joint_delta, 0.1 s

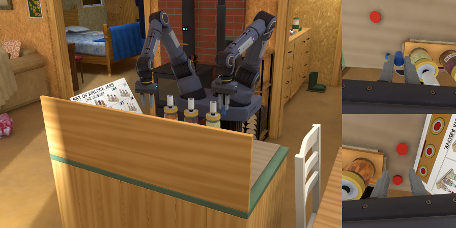R joints -13 25 -13 107 -19 51 -1, 437 -216 160, 0 1 -100, 26 -97 -1, 36. L joints 1 19 7 101 -25 64 17, 441 228 222, 0 0 -100, 0 -100 0, 18. Torso joints 590. Base. Camera 1903 857 783, -79 -50 -35, -52 85 -3

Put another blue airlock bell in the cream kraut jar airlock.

L449459523526514540558483 B500500500
